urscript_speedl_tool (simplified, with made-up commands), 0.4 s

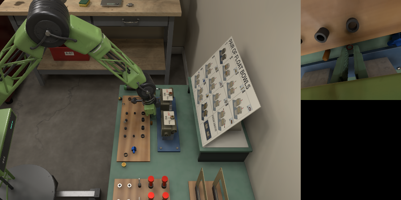R 28 988 760, 21 98 0, 0 0 100, 14. Base. Camera 1866, 1 75 67, 100 -1 0

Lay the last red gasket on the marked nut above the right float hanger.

speedl(in_tool([0.012, -0.004, -0.050, 0.00, 0.00, 0.00]), a=5)
rq_move(224)
set_base([0.000, 0.000, 0.000])
